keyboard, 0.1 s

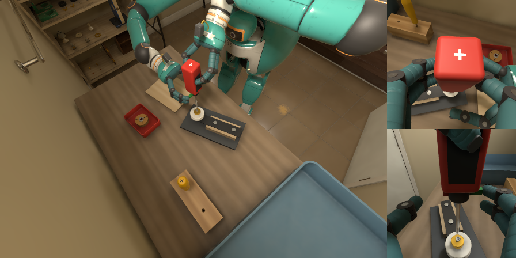R -32 479 395, 77 18 -61, -62 0 -78, 80, tips 0 -49 145, 12 48 147, -12 48 147. L -27 400 378, -43 72 -55, -78 1 63, 36, tips 0 32 146, 12 -21 146, -12 -21 146. Base. Camera 675, -6 89 45, 100 7 0

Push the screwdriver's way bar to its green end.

R> d4 w4 x1 L> x15
